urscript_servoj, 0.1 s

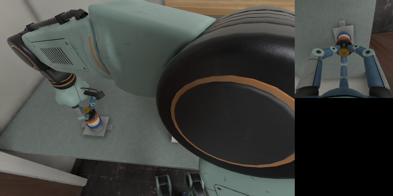R joints -53 19 83 -11 71 -77, 330 404 954, 1 0 -100, -67 74 -1, 21, tips 0 -19 147, 16 9 146, -16 9 146. Torso joints 124. Base. Camera 63 204 1365, 60 -4 -80, -8 -100 0
servoj([-0.9241, 0.3387, 1.4407, -0.1852, 1.2326, -1.3364])
rq_move(217)
set_thumb([0.000, -0.019, 0.147])
set_index([0.016, 0.009, 0.146])
set_middle([-0.016, 0.009, 0.146])
set_torso([0.124])
set_base([0.000, 0.000, 0.0000])

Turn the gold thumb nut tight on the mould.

servoj([-0.9226, 0.3392, 1.4392, -0.1813, 1.2340, -0.8208])
rq_move(243)
set_thumb([0.000, -0.005, 0.140])
set_index([-0.002, -0.001, 0.136])
set_middle([0.001, -0.001, 0.137])
set_base([0.000, 0.000, 0.0001])
